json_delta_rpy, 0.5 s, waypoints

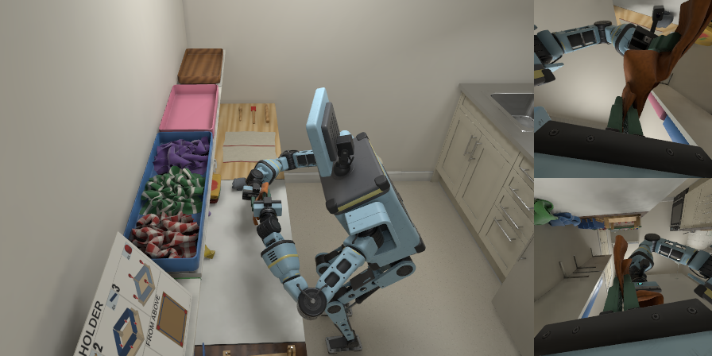R 491 -11 189, 1 100 0, -99 1 -16, 5. L 444 4 291, -1 -100 0, 100 -1 -1, 5. Base. Camera 518 1239 1348, -5 -78 -62, -100 5 2

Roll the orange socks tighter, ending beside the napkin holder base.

{"right": {"position": {"x": -7.4, "y": 0.8, "z": -11.7}, "rotation": {"roll": 0.2, "pitch": 9.7, "yaw": 0.1}, "grip": 0.05}, "left": {"position": {"x": 4.0, "y": 0.0, "z": 5.8}, "rotation": {"roll": -1.4, "pitch": 0.0, "yaw": 0.0}, "grip": 0.05}, "base": {"forward": -0.1, "left": 0.1, "turn_left": 0.0}}
